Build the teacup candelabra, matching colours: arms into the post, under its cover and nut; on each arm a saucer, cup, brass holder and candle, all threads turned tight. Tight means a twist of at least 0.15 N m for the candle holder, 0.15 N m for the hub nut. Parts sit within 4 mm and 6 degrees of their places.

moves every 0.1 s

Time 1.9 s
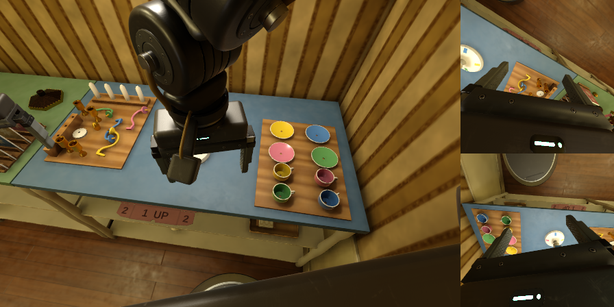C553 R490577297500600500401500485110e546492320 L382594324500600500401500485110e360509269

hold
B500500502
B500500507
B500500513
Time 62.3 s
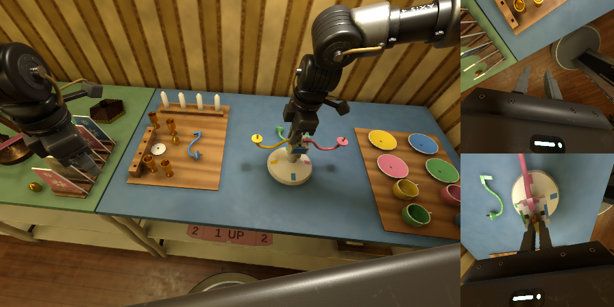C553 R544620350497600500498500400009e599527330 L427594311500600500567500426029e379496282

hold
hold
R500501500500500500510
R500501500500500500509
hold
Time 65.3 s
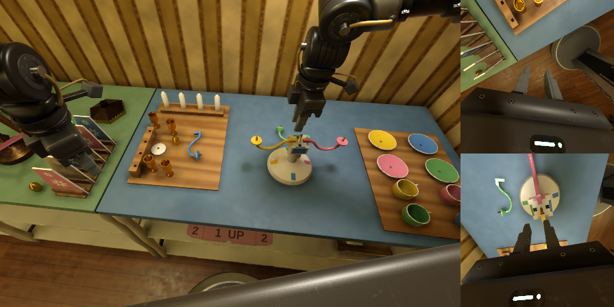C553 R547606356500600500497500400026e598518328 L427594311500600500567500426029e379497283

R518490546500502500500e492494501
R520506550e488506507
R519521546500502499500
R514536534500502499500
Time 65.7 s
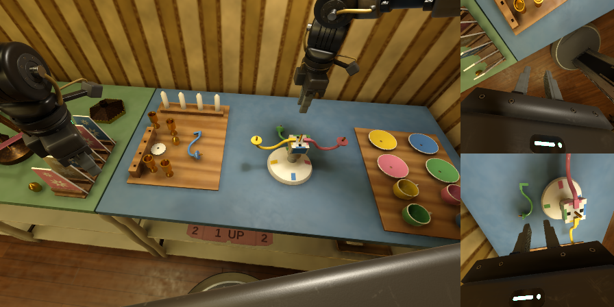C553 R554610374500600499494499400026e593519330 L427594311500600500567500426029e379496282

R507548518501502500500
R503552507501502500500
R501546501
R500532500501501500500
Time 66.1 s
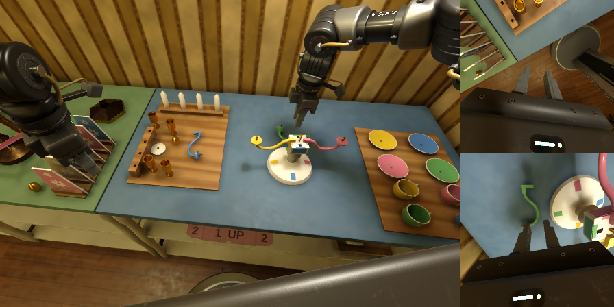C553 R556630377500600499492499400026e591533334 L427594311500600500567500426029e378496282

R499515499
hold
R500500499
hold
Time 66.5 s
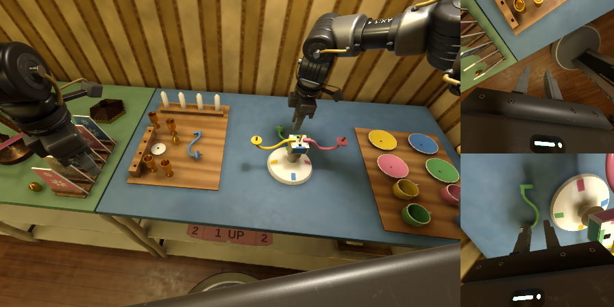C553 R556632378500600500492500400026e591535335 L427594311500600500567500426029e379496283

R500507500e497500501
R500518500
R500527500
R500531500
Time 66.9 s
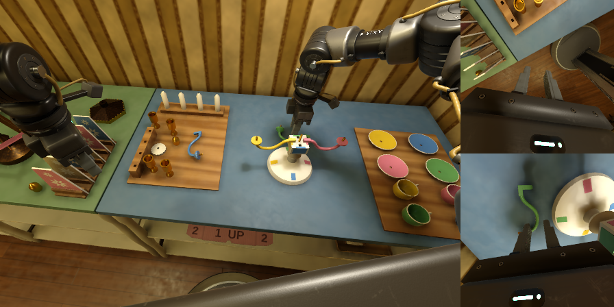C553 R556640378500600500492500400026e590539336 L427594311500600500567500426029e379496283

R500530500e500526503
R500529499e500526502
R500526499e498521502
R500519500e497514502
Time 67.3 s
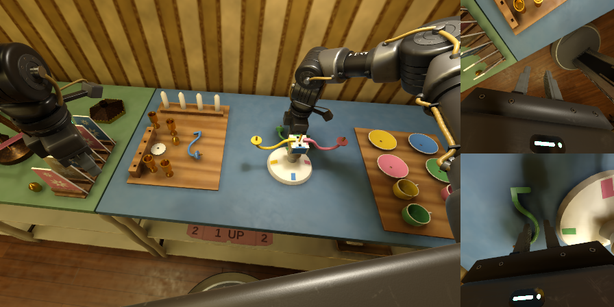C553 R556652377500600500492500400026e589549337 L427594311500600500567500426029e378496283

R499509500e499508501
R500504500e500504500
hold
hold
R500499500500500500474
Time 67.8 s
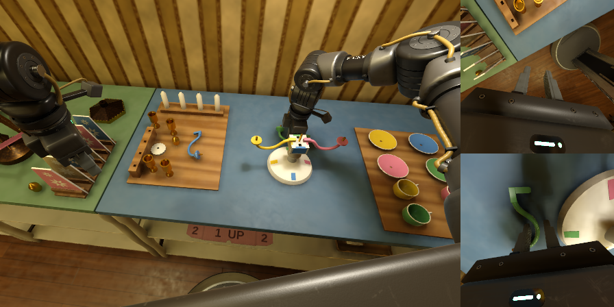C553 R556653377500600500492500400026e588551337 L427594311500600500567500426029e378496282

hold
hold
hold
hold
